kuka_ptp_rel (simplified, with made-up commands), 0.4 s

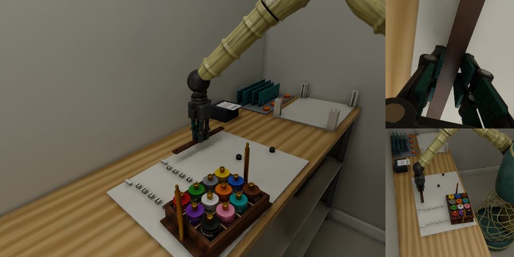R joints 128 0 19 85 -21 -46 112, 846 -57 934, 1 1 -100, -100 -7 -1, 23. Torso joints 624. Base. Camera 187 482 1390, 71 -54 -44, -63 -78 -6

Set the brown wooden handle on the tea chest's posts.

PTP_REL {A1 7.60, A2 -2.49, A3 2.50, A4 9.73, A5 1.56, A6 2.75, A7 5.32}
GRIP(0.3)
